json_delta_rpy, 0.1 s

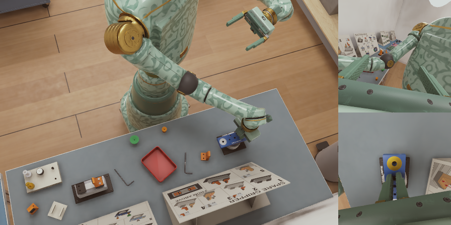R 537 -121 961, 0 0 -100, 91 -41 0, 8. L 326 65 1300, -37 -93 -7, -93 36 9, 110. Base. Camera 487 -726 2288, -18 35 -92, 82 56 5

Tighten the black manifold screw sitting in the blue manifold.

{"right": {"position": {"x": 0.4, "y": 0.0, "z": 0.9}, "grip": 0.00}}
